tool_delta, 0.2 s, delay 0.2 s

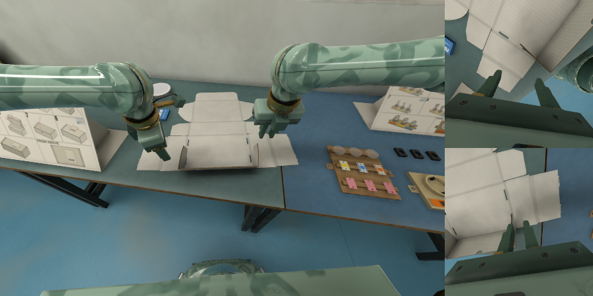R 134 340 313, -1 99 15, 100 1 4, 20. L -174 353 276, -2 99 16, 36 15 -92, 70. Base. Camera 468, 0 80 60, 100 0 0

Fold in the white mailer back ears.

R539498511501496500540 L516457507495497464530 B500500500
